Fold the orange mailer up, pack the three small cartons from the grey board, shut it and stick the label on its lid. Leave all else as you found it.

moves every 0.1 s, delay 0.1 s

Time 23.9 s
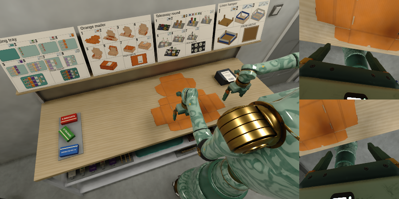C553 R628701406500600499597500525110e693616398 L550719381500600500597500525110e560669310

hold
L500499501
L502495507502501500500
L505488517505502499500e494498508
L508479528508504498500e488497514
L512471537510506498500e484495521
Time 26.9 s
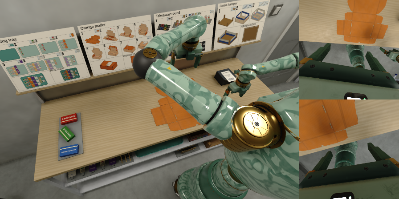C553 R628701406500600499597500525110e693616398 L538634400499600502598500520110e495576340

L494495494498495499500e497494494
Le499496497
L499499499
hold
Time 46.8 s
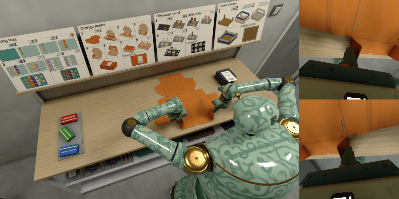C553 R613737406482598495594519528000e695669405 L540737384518598506594481528000e474670336

R536503536502500494500 L452503514498500507500
R533505538501500494500 L452505517498500506500
R531507539501500494500 L453507519498500506500
R530509540502500494500 L455509521498500506500
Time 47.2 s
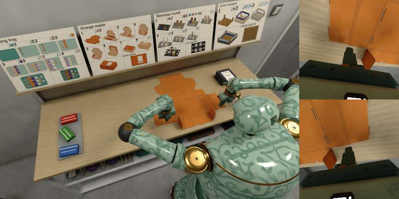C553 R627738421490599497595510528000e700670402 L520739389510600503595490529000e471671331

R529509541502500494500 L456509522499500506500
R527510539502500494500 L458510521499500506500
R520515528502500495500 L469515516
R512519517 L481519509500500503500
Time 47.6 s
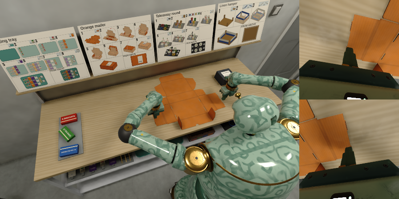C553 R638743438498600499596502528000e699673403 L502743397502600500596498529000e472674333

R505514507 L492514503
R502505502 L498505501
L500500500
hold
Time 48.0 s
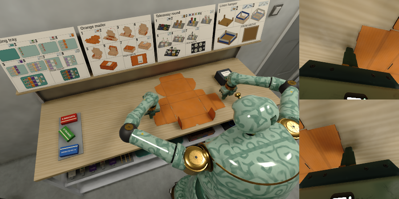C553 R640747441499600500596501529000e699675403 L499748399500600500596500529000e472675333

hold
hold
R500499499
R499499499
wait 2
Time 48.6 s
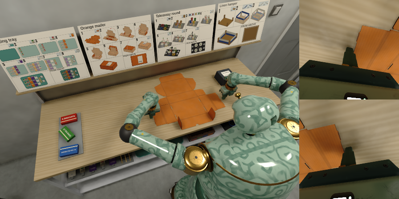C553 R640747441499600500596501528000e698675403 L499748399500600500596500529000e472675333

hold
R499503500 L501503499
R498506501 L502506499
R497507501 L503507500
R496505500 L504505501500499500500
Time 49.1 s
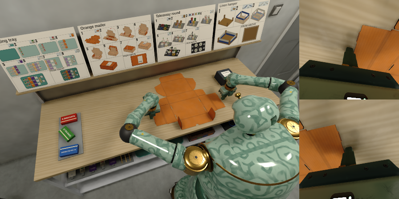C553 R639750441499600500596501528000e697676404 L500750399500600500596500529000e473676334

R494503498 L506503501
R494501497 L506501501
R494501497 L506501501
R495500499 L505500501
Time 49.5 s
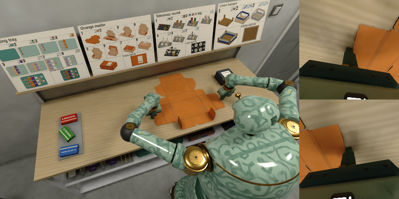C553 R638750441500600500596500528000e696676404 L501751399500600500595500530000e473676335

R495498499 L505498501
R495496498 L505496501
R495492498 L505492501
R495488498 L506488501
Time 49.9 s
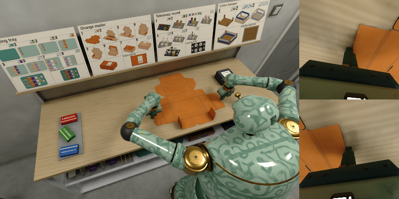C553 R637749441501600500596499529000e696675405 L501749399499600499595501530000e473676336

R493485497 L508485501
R491483497 L510484502
R487481496 L513482502
R487483496 L514483503
